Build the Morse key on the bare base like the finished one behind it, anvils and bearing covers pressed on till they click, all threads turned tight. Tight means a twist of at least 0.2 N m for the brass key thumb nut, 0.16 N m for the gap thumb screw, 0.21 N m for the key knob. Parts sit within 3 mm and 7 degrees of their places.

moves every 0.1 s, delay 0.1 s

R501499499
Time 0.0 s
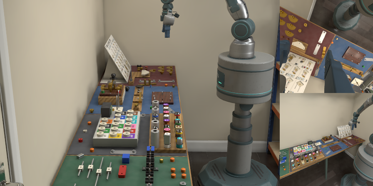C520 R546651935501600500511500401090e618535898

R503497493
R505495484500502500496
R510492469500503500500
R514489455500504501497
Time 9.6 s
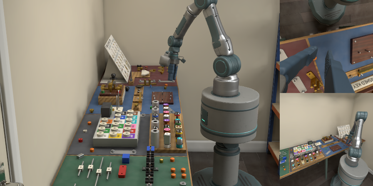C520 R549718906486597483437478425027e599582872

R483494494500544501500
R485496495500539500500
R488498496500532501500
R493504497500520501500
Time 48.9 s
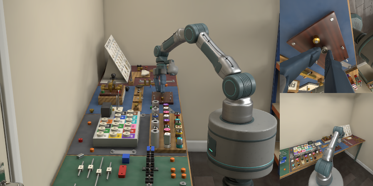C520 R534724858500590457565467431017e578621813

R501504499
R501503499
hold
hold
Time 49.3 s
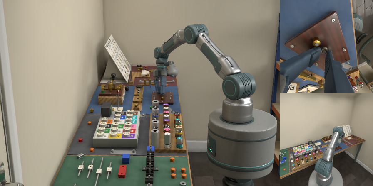C520 R534726858500590457565467431017e577622813

hold
R501498500500500500510
R501498500500500500508
R501499499
hold
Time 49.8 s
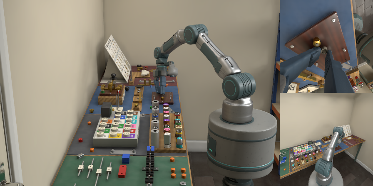C520 R534726858500590457565467431024e577622813

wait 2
R501499499
hold
R502493498
R502484498
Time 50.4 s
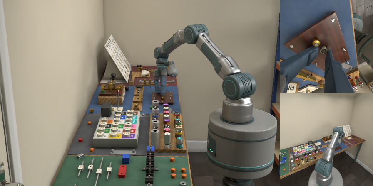C520 R535726858500590457565467431025e578621813

R501468498
R501453498
R497443493
R491442484501501501500
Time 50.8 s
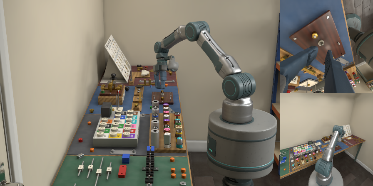C520 R535711857500590457565467431025e580614808

R482452471501502501500
R474469458500503501500
R468485449500504500500
R465494446501505501500
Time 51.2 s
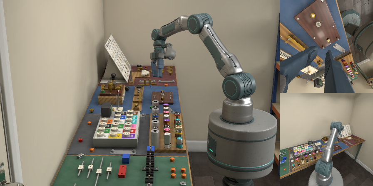C520 R527695847498591458563469429025e580605799

R465497445501505501500
R465499445500505501500
R465499446500505501500
R465499446501504502500
